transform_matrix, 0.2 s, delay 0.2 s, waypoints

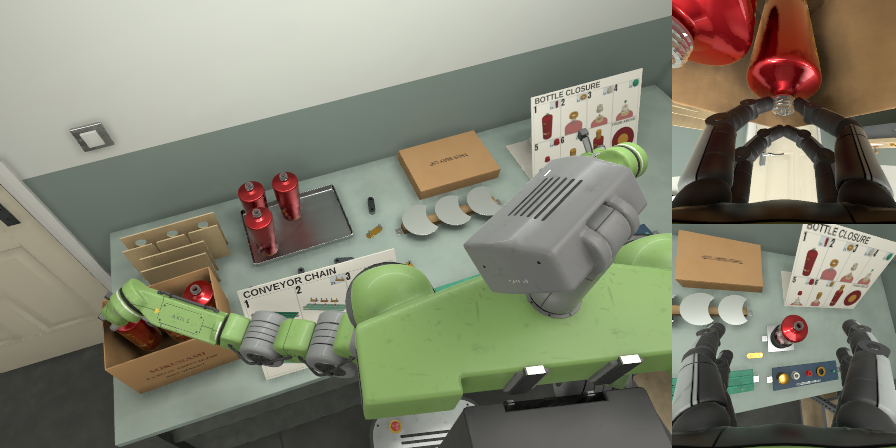R 553 -373 360, 64 -14 -75, 13 -95 29, 126, tips 18 -74 147, 18 74 147, -18 74 147, -18 -74 147. L 361 863 215, 33 56 -76, -86 51 -1, 18, tips 19 16 146, 18 -18 146, -18 -5 145, -18 5 145. Base. Camera -209 272 1297, 58 -1 -82, -9 -99 -6
right matrix: 0.754 0.129 0.644 0.553 0.283 -0.949 -0.141 -0.373 0.593 0.288 -0.752 0.360; gripper: 0.126; thumb: 0.018 -0.074 0.147; index: 0.018 0.074 0.147; middle: -0.018 0.074 0.147; ring: -0.018 -0.074 0.147
left matrix: -0.385 -0.860 0.334 0.361 -0.657 0.510 0.556 0.863 -0.648 -0.005 -0.761 0.215; gripper: 0.018; thumb: 0.019 0.016 0.146; index: 0.018 -0.018 0.146; middle: -0.018 -0.005 0.145; ring: -0.018 0.005 0.145
base: 0.000 0.000 0.000

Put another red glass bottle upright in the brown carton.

right matrix: 0.758 0.131 0.639 0.553 0.283 -0.949 -0.141 -0.374 0.588 0.288 -0.756 0.360
left matrix: -0.388 -0.861 0.330 0.359 -0.660 0.509 0.553 0.861 -0.644 -0.004 -0.765 0.223; gripper: 0.003; thumb: 0.018 -0.004 0.136; index: 0.018 0.011 0.132; middle: -0.018 0.022 0.128; ring: -0.018 -0.021 0.129
base: 0.001 0.000 0.000
